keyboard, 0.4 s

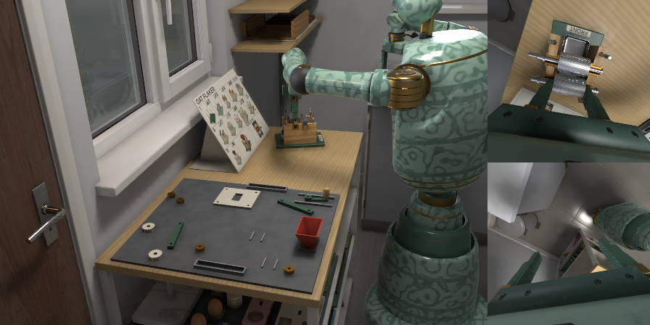R 617 563 2069, -1 100 0, 45 0 -89, 110. L 165 649 1807, 0 100 0, 0 0 -100, 58. Base. Camera 772, -2 43 90, 100 5 0

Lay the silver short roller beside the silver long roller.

L> f10 x10
